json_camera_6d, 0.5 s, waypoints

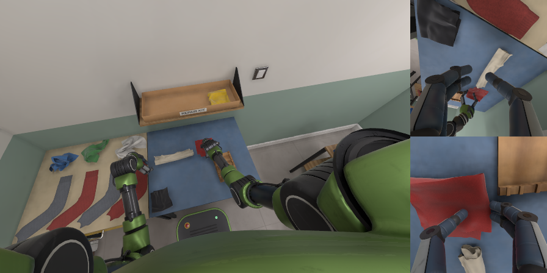R 13 116 1093, -1 50 87, 26 84 -48, 39, tips 0 -28 145, 12 27 146, -12 27 146. L -323 166 835, 21 39 89, -55 -71 44, 24, tips 0 21 146, 12 -20 146, -12 -20 146. Base. Camera 1789, 0 -52 -85
{"right": {"position": [0.013, 0.116, 1.093], "rotation": [0.965, -0.222, 0.137, 0.260, 0.837, -0.481], "gripper": 0.039, "thumb": [0.000, -0.028, 0.145], "index": [0.012, 0.027, 0.146], "middle": [-0.012, 0.027, 0.146]}, "left": {"position": [-0.323, 0.166, 0.835], "rotation": [-0.809, 0.585, -0.063, -0.548, -0.710, 0.443], "gripper": 0.024, "thumb": [0.000, 0.021, 0.146], "index": [0.012, -0.020, 0.146], "middle": [-0.012, -0.020, 0.146]}, "base": [0.000, 0.000, 0.000]}

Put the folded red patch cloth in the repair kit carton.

{"right": {"position": [0.012, 0.112, 1.097], "rotation": [0.965, -0.222, 0.138, 0.261, 0.836, -0.482], "gripper": 0.027, "thumb": [0.000, -0.021, 0.145], "index": [0.012, 0.021, 0.146], "middle": [-0.012, 0.021, 0.146]}, "left": {"position": [-0.323, 0.166, 0.835], "rotation": [-0.809, 0.584, -0.065, -0.548, -0.710, 0.443], "gripper": 0.025, "thumb": [0.000, 0.021, 0.146], "index": [0.012, -0.020, 0.146], "middle": [-0.012, -0.020, 0.146]}, "base": [0.000, 0.000, 0.000]}
